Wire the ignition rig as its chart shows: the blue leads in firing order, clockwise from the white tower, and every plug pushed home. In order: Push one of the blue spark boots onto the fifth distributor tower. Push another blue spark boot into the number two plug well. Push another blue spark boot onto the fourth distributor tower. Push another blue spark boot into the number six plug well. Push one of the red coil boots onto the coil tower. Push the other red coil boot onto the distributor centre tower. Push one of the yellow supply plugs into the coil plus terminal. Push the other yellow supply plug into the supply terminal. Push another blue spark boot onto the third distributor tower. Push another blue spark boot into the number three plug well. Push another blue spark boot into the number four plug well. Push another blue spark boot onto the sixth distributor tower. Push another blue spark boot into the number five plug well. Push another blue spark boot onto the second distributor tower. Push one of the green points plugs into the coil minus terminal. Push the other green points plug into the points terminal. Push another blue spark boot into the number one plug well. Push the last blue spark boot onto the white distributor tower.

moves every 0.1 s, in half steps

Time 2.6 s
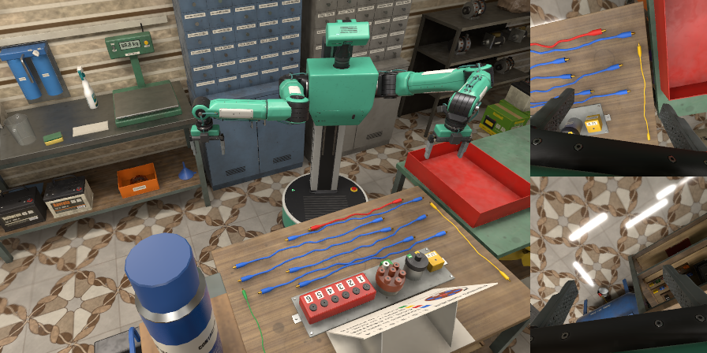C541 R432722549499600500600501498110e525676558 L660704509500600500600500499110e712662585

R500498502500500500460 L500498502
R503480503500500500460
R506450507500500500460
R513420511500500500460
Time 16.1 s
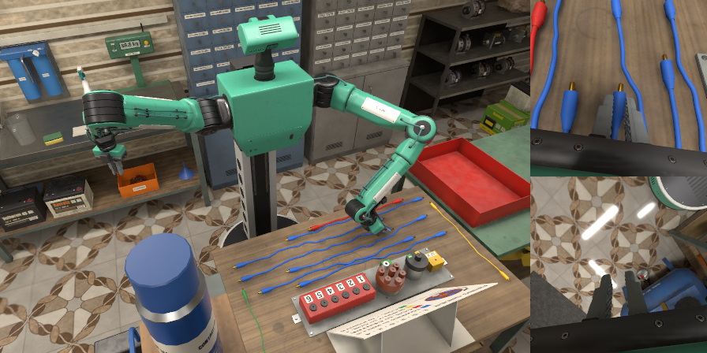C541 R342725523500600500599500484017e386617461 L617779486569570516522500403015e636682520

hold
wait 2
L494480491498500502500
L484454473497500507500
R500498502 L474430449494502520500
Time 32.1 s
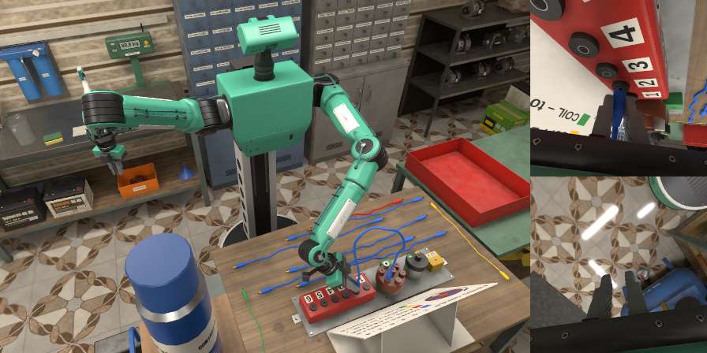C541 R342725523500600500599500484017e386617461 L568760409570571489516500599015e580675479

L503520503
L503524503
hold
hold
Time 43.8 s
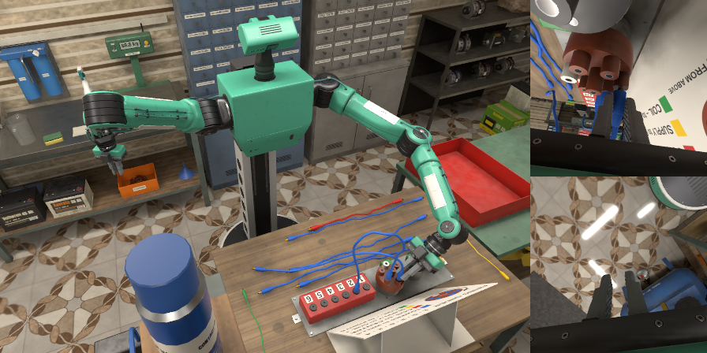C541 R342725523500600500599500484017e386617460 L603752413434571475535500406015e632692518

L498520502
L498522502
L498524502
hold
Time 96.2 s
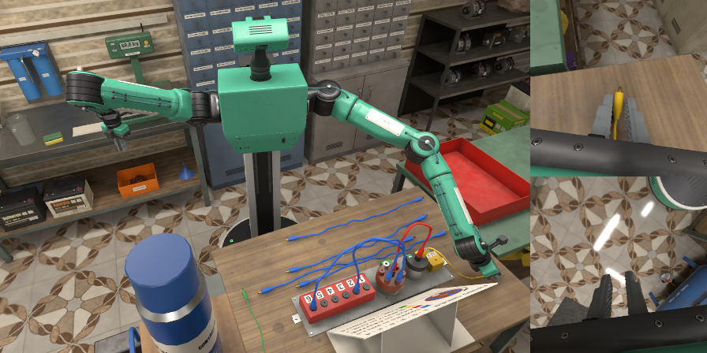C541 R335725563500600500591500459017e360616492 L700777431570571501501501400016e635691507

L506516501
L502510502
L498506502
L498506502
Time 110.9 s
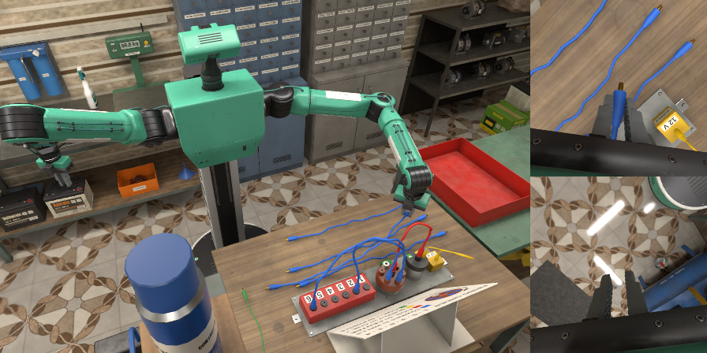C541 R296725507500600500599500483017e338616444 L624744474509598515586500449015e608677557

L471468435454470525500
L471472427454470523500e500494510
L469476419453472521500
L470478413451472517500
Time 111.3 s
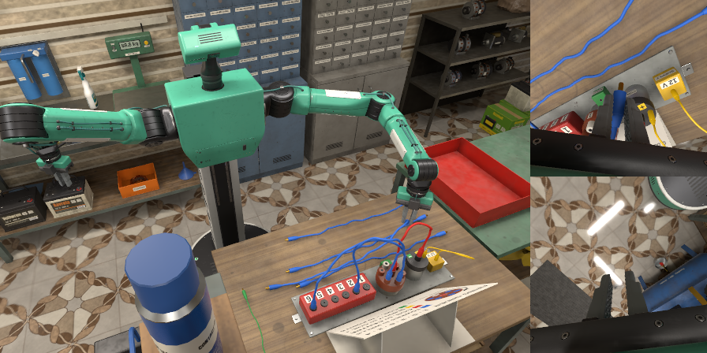C541 R296724507500600500599500483017e338616444 L619739460495599487594500466015e608676559

L469484409450470514500
L471490408449470512500
L470498402447472510500
L471506400448474508500
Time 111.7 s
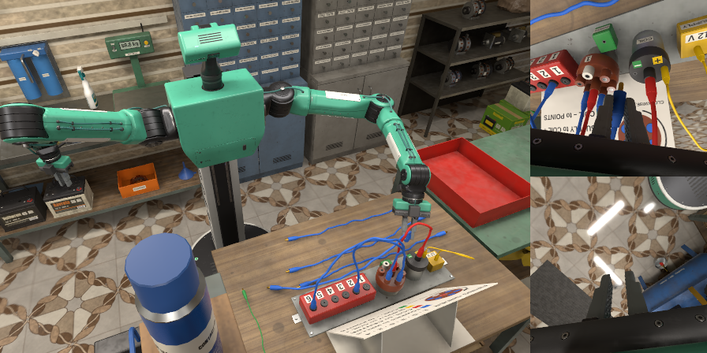C541 R296725507500600500599500483017e338616444 L613737438494585447599500489015e607680559

L472516404456476504500
L474528414466480502500e494530456
L479542437478488501500
L488544464488494501500
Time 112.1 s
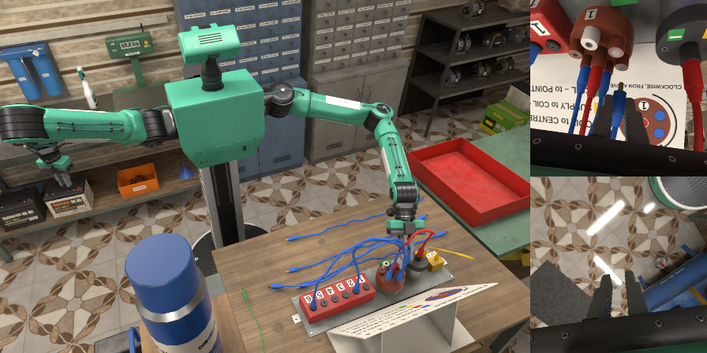C541 R296725507500600500599500483017e338616444 L609742422500572431600501501015e606686552

L493530487
hold
hold
hold
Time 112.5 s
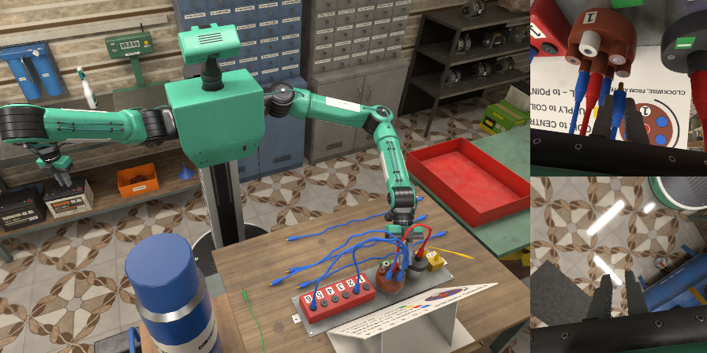C541 R296725507500600500599500483017e338616444 L608746421501571429600501502015e606688550

L500500500
hold
hold
hold
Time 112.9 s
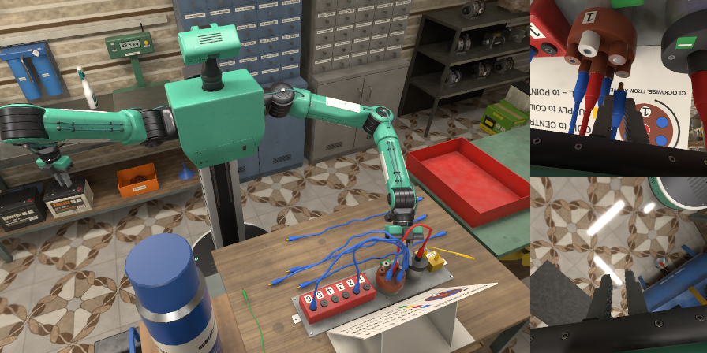C541 R296725507500600500599500483017e338616444 L608746420501571429600501502015e605688550

hold
hold
L498498502
hold
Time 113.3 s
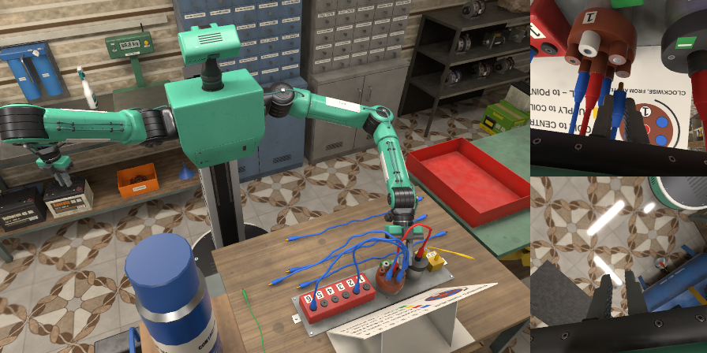C541 R296725507500600500599500483017e338616444 L608746420501571429600501502015e605688550

hold
hold
hold
L500502502
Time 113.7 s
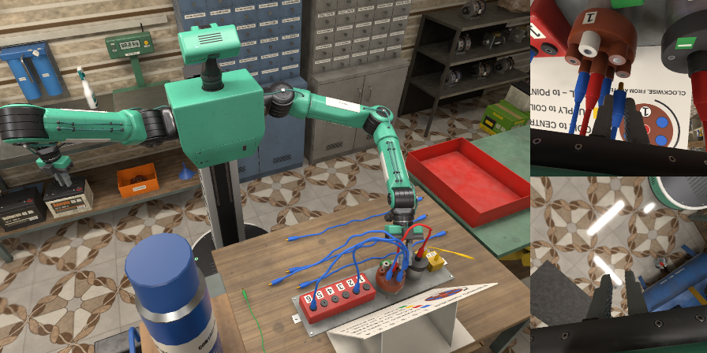C541 R296725507500600500599500483017e338616444 L608746420501571429600501502015e605688550

L500506500
L498510500
L498510502
L500510502
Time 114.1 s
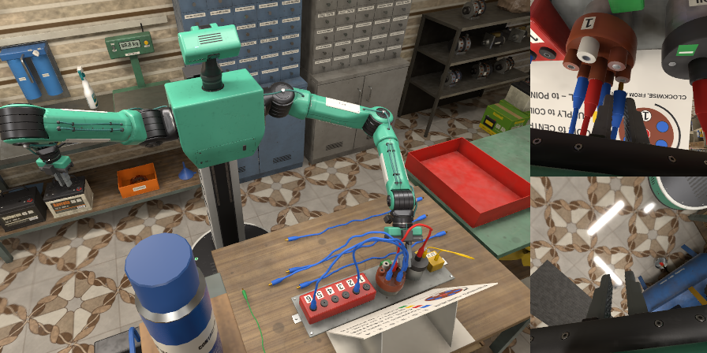C541 R296725507500600500599500483017e338616444 L608749420501571429600501502015e605689550

L500508502
L498508502
L498510502
L498512502
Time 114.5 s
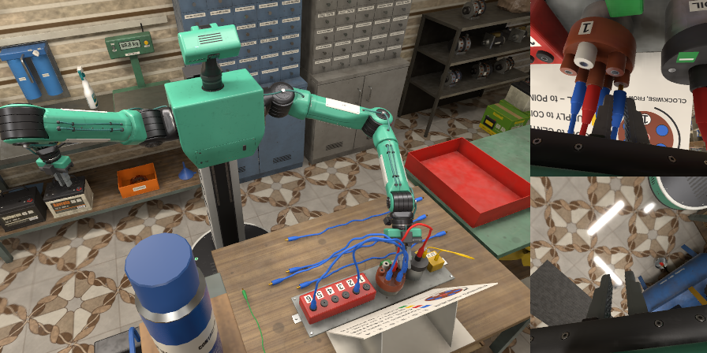C541 R296725507500600500599500483017e338616444 L608751420501570429600500502015e605690549

L498512502
L498516500502500500500
L498516500
L498518500
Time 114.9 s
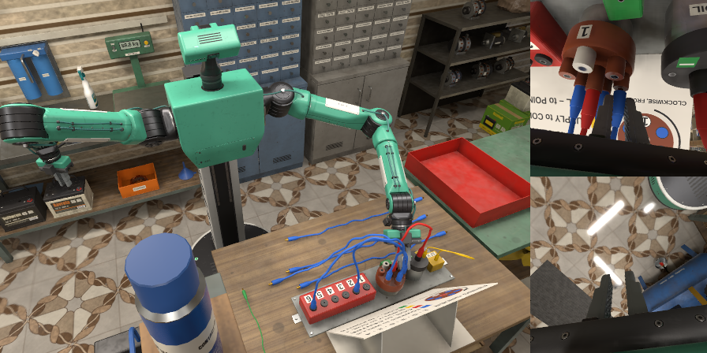C541 R295725507500600500599500483017e338616444 L608752420501570429600500502015e605690549

L500522500
L500524500
hold
hold
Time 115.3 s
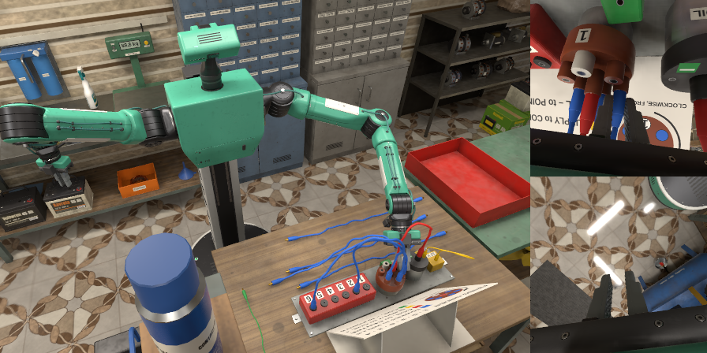C541 R295725507500600500599500483017e338616444 L608753420501570428600500502015e605691549

hold
L500508502
L501500504502500500510
L499498504502500500507
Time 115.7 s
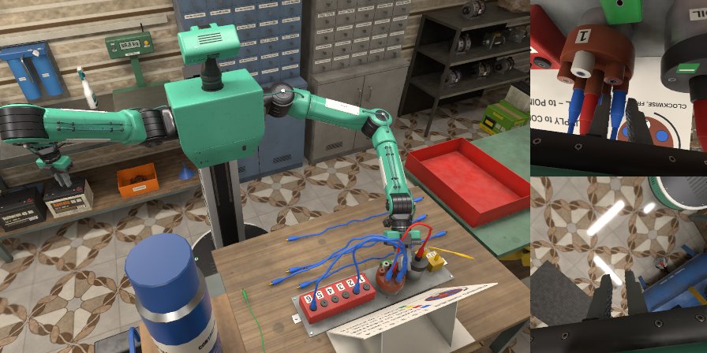C541 R296725507500600500599500483017e338616444 L608754420501570429600500502025e605691549

hold
hold
L499494504
L500488510
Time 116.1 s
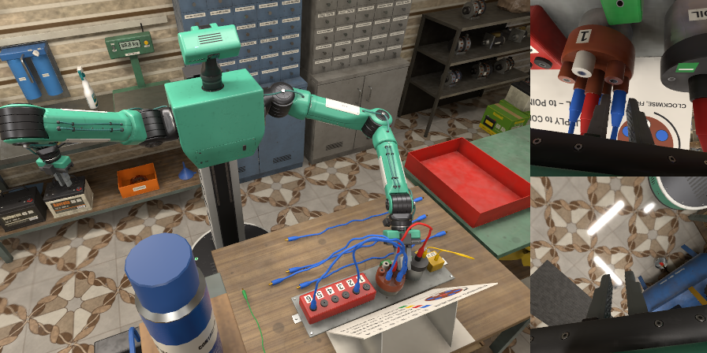C541 R296725507500600500599500483017e338616444 L608753420501571429600500502022e605691549

L500478518
L500458535
L497440552502498502500
L481432562509492502500
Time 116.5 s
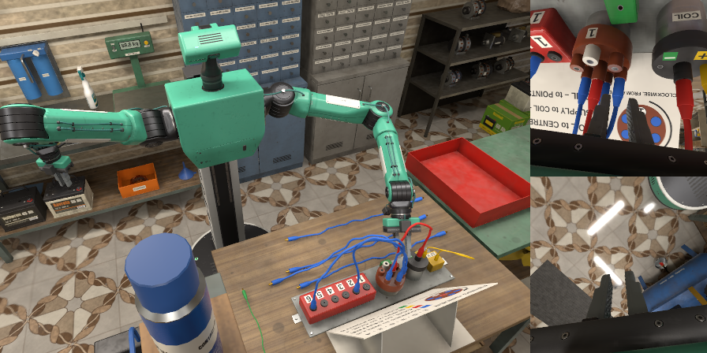C541 R296725507500600500599500483017e338616444 L608745427502571430600500502022e606686557

L462436566517484502500
L443450566530474504500
L433466565538466506500
L429480559539460508500e502492471
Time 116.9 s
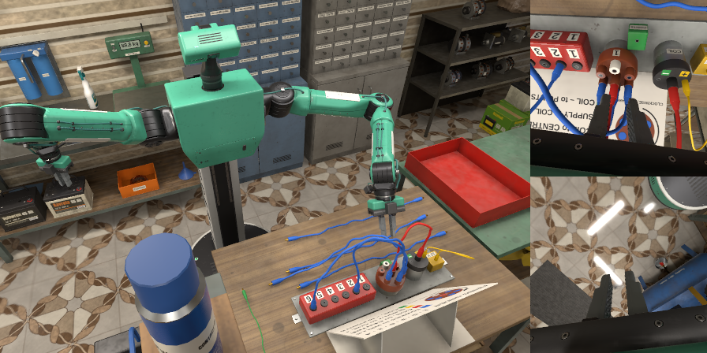C541 R296725507500600500599500483017e338616444 L596734442512585448597501524022e607680562

L430490553540458512500e500498457
L429494547538458514500e500502445
L426498544537458516500
L423504540535458519500
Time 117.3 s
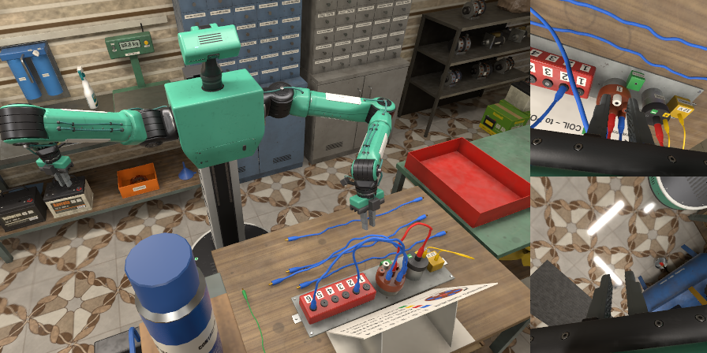C541 R296725507500600500599500483017e338617444 L581733452514596476585501552022e607680553

L420506535534458523500
L418510527532458525500
L417514521531458528500
L418518517527458531500
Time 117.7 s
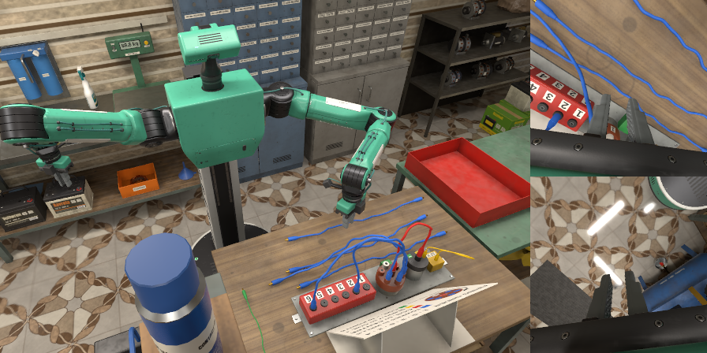C541 R295725507500600500599500483017e338616444 L566736456501600498568500573022e605684541

L420520510524458532500
L421522504522460532500
L421526497520460534500
L424528491516458535500e488528482
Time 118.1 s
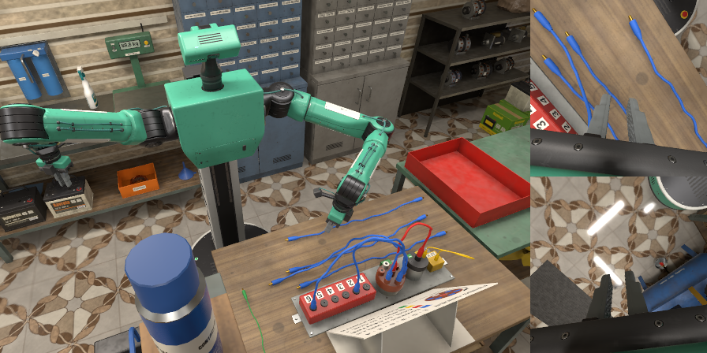C541 R295725507500600500599500483017e338617444 L547741457473596512539500592022e602691534

L427530484512458536500
L429532477508458537500
L430534473506458537500
L435538468504456536500
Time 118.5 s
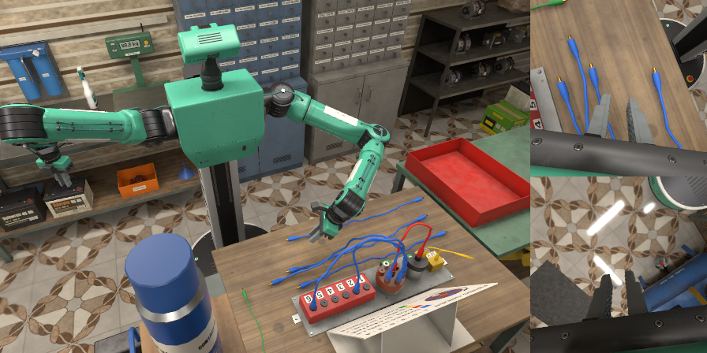C541 R295725507500600500599500483017e338616444 L534748452449586507513500599022e599699533

L436542461500454535500
L436548451496452530500
L436554445495450524500
L442558443495456515500
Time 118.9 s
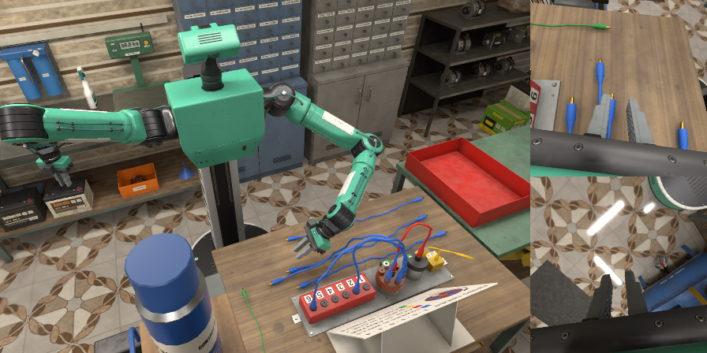C541 R295725507500600500599500483017e338616444 L518760440433572483474499597022e595710534

L453560447495466507500
L466556460496478501500
L478548474498486498500e481522482
L489526488
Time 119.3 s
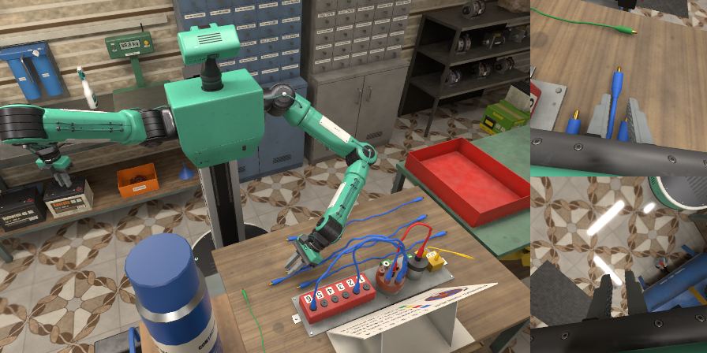C541 R295725507500600500599500483017e338616444 L511771432435571472460499592022e589718530

hold
hold
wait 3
L502500502
hold
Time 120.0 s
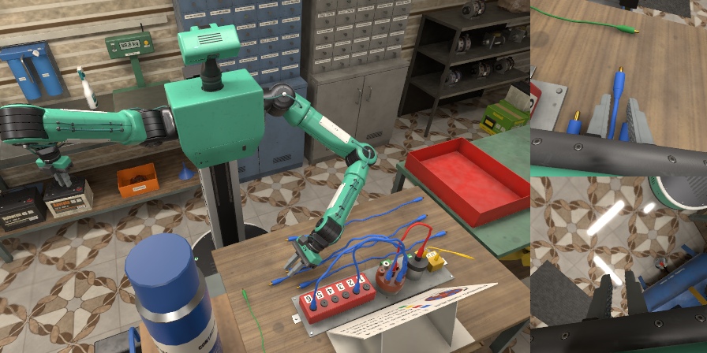C541 R295725507500600500599500483017e338617444 L511771432435571472460500592022e589718529

hold
hold
L478504493
L455510484
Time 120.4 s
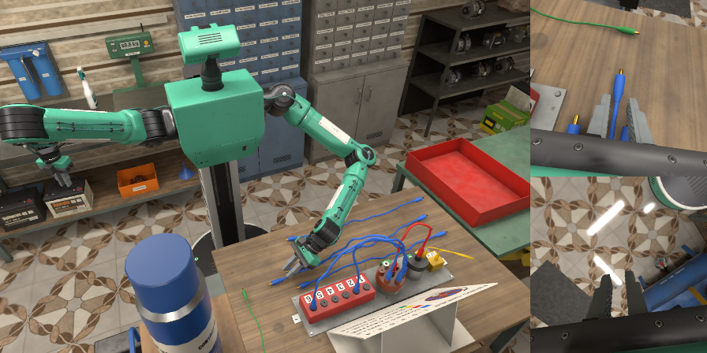C541 R295725507500600500599500483017e338616444 L510772431435571472460500592022e588718528

L451518482
L464524486
L478526493
L487522497
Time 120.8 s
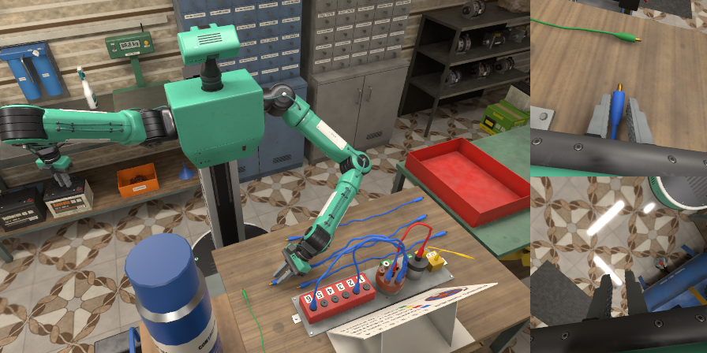C541 R295725507500600500599500483017e338617444 L502777428435571472460500592022e583723523

L496516499
L500510502
L500508502
L500506502
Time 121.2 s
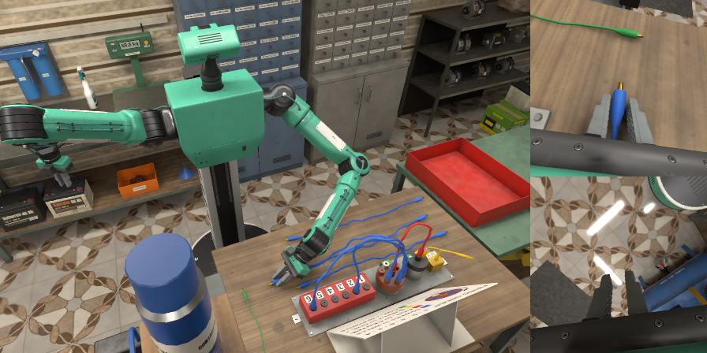C541 R295725507500600500599500483017e338616444 L501780428435571472460500592022e582724523

L500504502
L500502502500502500500
hold
L500502502500500500478
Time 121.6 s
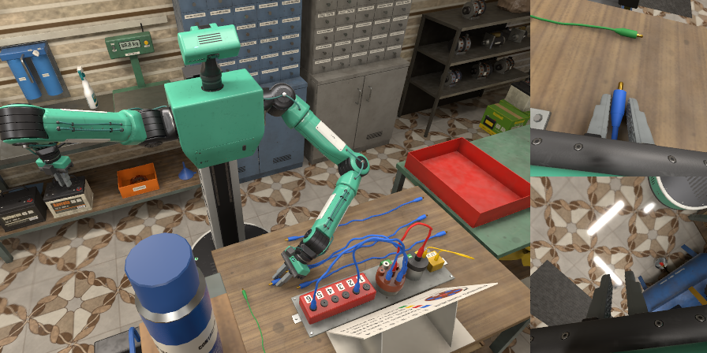C541 R295725507500600500599500483017e338616444 L501780428435571473461500592021e581724522

hold
hold
hold
hold
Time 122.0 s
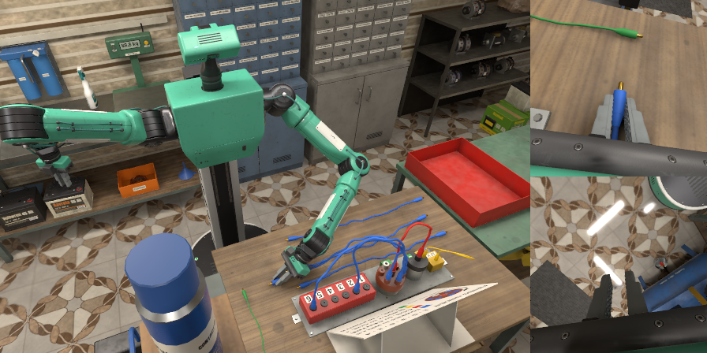C541 R295725507500600500599500483017e338617444 L501780428435571472461500592015e581724523

hold
L502498502
L508476500503500495500
L518450498505502487500
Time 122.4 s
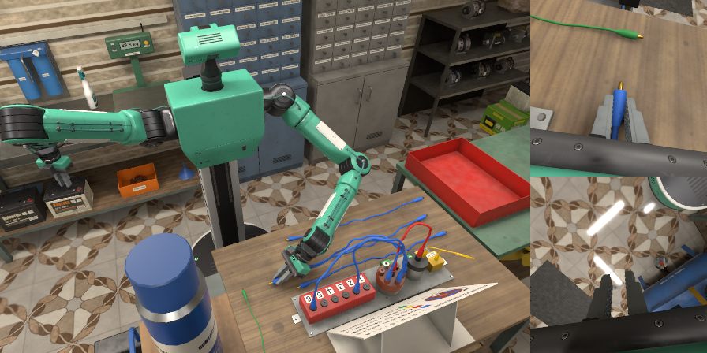C541 R295725507500600500599500483017e338617444 L502777427437573473461500592015e582723522

L529438493510508473500
L539444491513514460500e510432436
L542454488516518453500e502428426
L546462487516522451500
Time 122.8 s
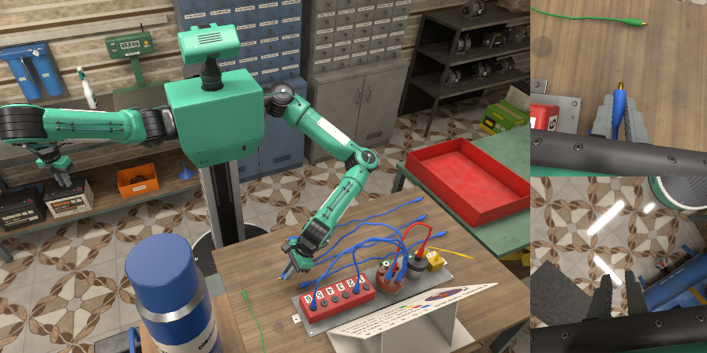C541 R295725507500600500599500483017e338616444 L510766425458590487471500596015e585711511

L546468487513524450500
L550470486511524450500
L552472486509524451500
L554472484505526452500
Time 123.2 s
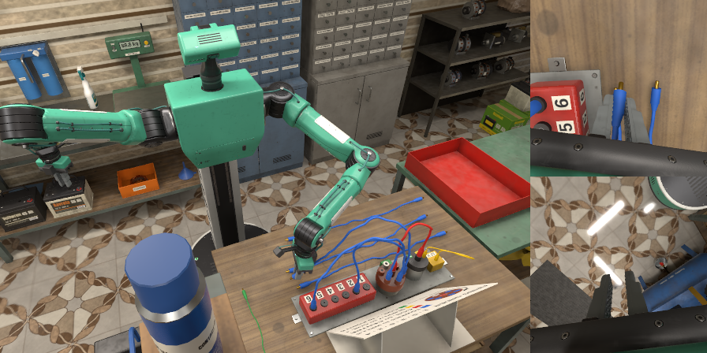C541 R295725507500600500599500483017e338616444 L521760421491600499488500599015e581699498

L555474481503526450500
L555478481501526451500e478452456
L555480481499526451500e479454460
L557480481497524451500
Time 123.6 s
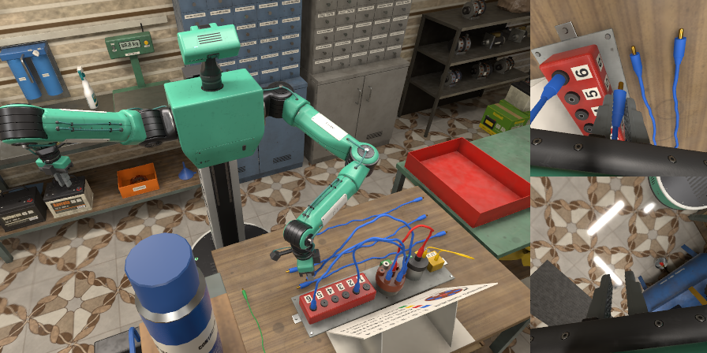C541 R295725507500600500599500483017e338616444 L532756417526596498507500600015e577689489

L558484483495524452500
L555486481491526453500
L557488479489528453500
L559488478488528458500
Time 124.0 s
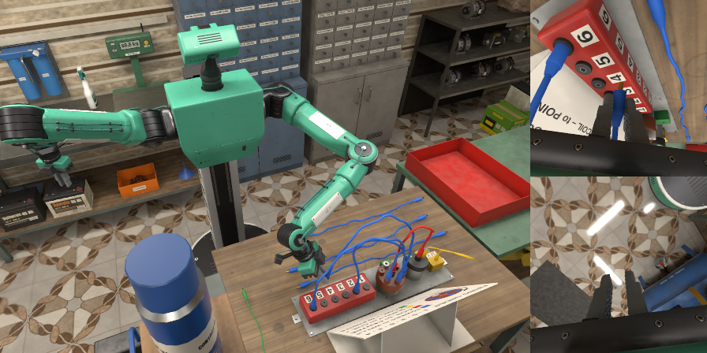C541 R295725507500600500599500483017e338616444 L544753412556581484527500596015e575684486

L565492477488526466500e509480504
L566498475490524476500e514480509
L558506476495516487500
L545514483
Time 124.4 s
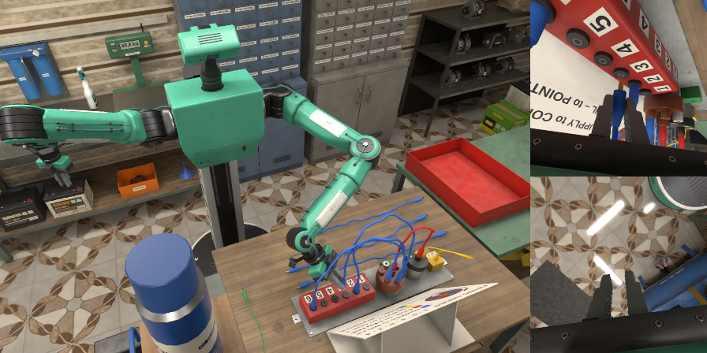C541 R295725507500600500599500483017e338616444 L557754407564571472540500592015e578680487

L525510492500502500500
hold
L500498502
hold
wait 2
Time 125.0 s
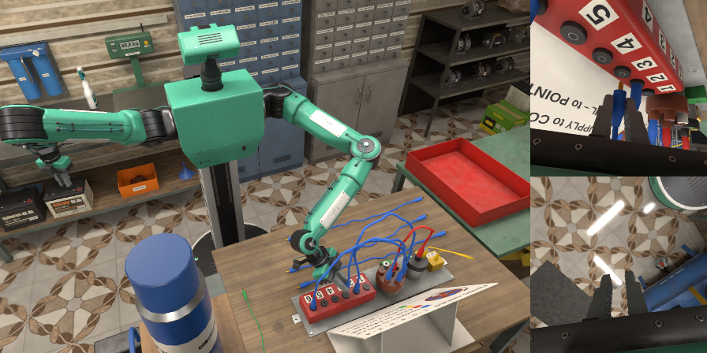C541 R295725507500600500599500483017e338617444 L559755406564571472541500591015e578681488

L502502502
L502506502
L500508502
L500510502
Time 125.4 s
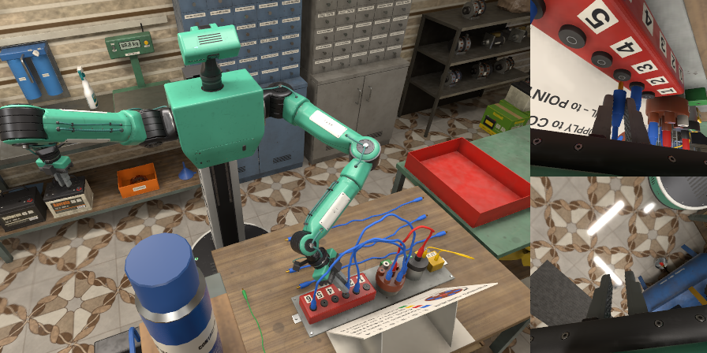C541 R295725507500600500599500483017e338616444 L559756406564571472541500591015e578681488

L500510502
L502510502
L503510503
L503510503
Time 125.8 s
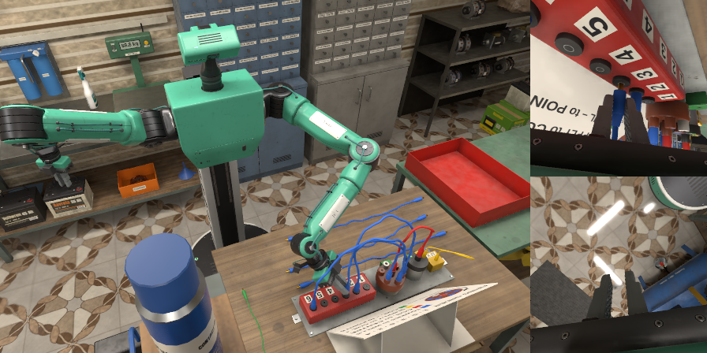C541 R295725507500600500599500483017e338616444 L559759406564571471541500591015e578683488

L500510502
L500512502
L500516502
L502516502
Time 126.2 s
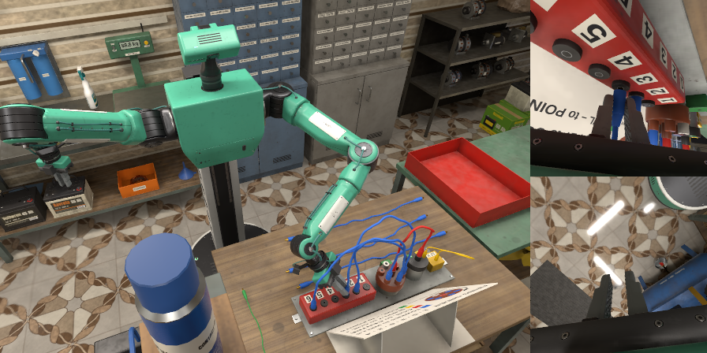C541 R295725507500600500599500483017e338616444 L559760406565571472540500592015e577684488

L502518502
L502520502
L502522502
L502516502
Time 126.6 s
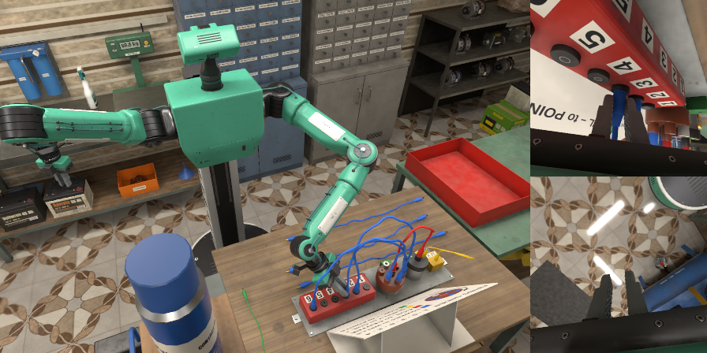C541 R295725507500600500599500483017e338616444 L559762406565570471540500592015e577685487

hold
hold
L503508503e500494498
L501500504500500502510e502492502
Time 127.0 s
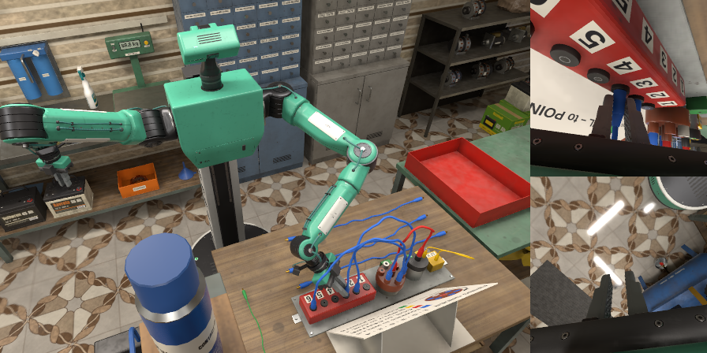C541 R295725507500600500599500483017e338616444 L559762406565570471540500591015e577685487

L501498504500500502506
hold
hold
L499494504
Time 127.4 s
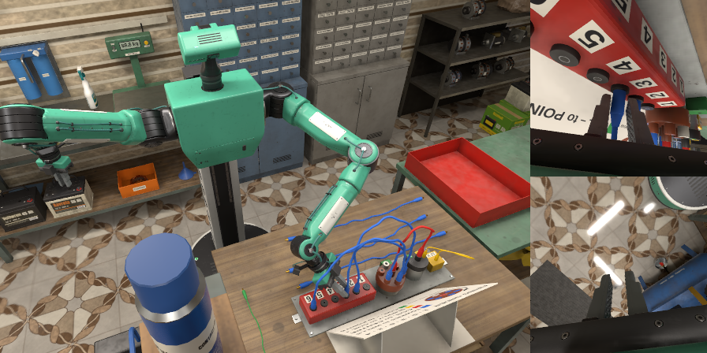C541 R295725507500600500599500483017e338616444 L559762406564571472540500591021e577684487

L493488506
L486478509
L471458517
L457442526500500502500
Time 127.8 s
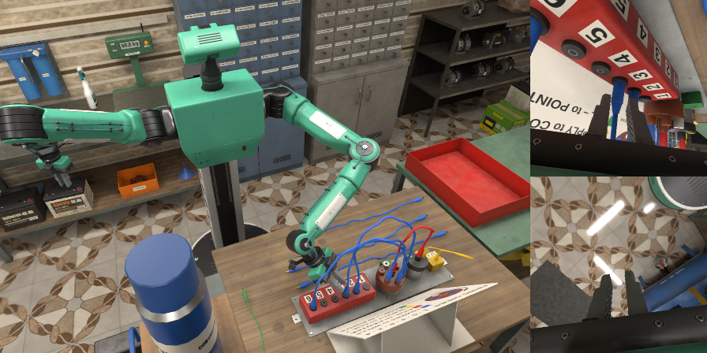C541 R295725507500600500599500483017e338616444 L555755408564571471541500591021e577682488

L449440545504496509500e509470502
L451450563508492519500e517476512
L459470573513486532500e529490528
L465486574516480544500e536502539
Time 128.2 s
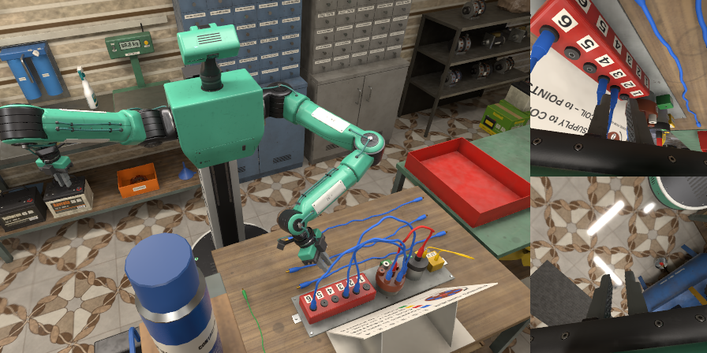C541 R295725507500600500599500483017e338616444 L544747421553583481534501594021e581678491

L472498574518478551500
L474504574516478554500
L474508574514478554500
L474510576512478553500
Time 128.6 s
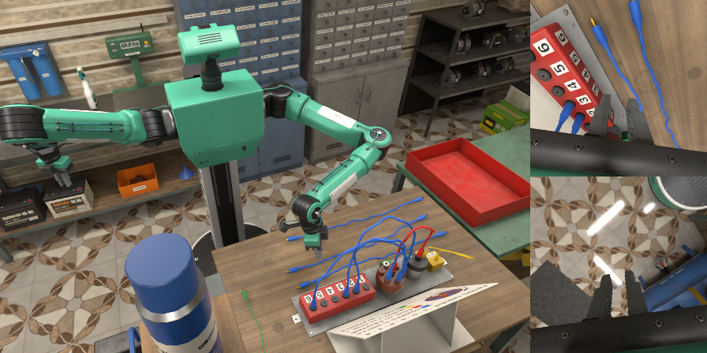C541 R295725507500600500599500483017e338616444 L538747436519598496519500598021e590682503

L477512579508478554500e547524588
L480516583507478556500e545522597
L482520582505478556500
L483522580505478556500
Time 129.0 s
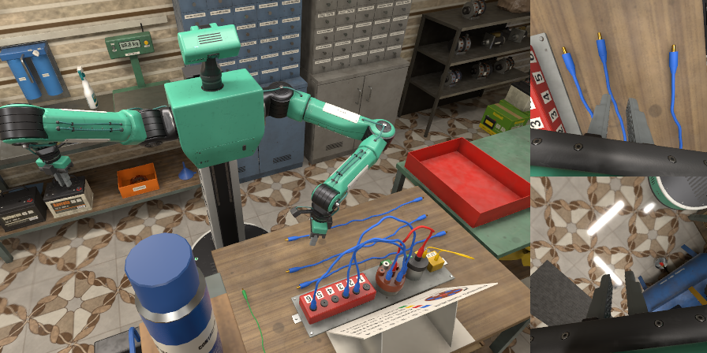C541 R295725507500600500599500483017e338616444 L534750450486599500505501600021e600687523

L487524577500478555500
L488528574498478556500
L489534576496478554500
L490538574496478552500
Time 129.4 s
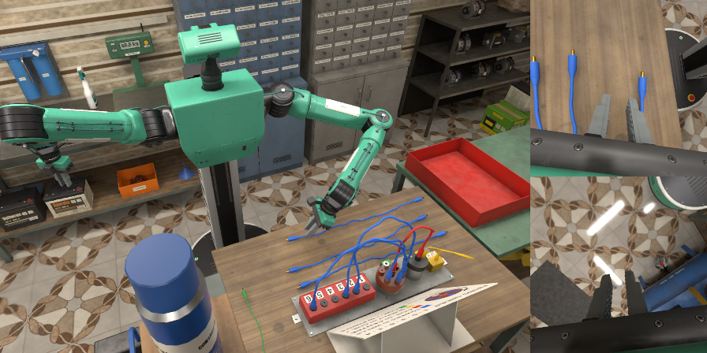C541 R295725507500600500599500483017e338616444 L531757468445583492487500599021e605691548

L491546570494482545500
L494554563493486532500
L492558545496492517500
L492552527e495514507
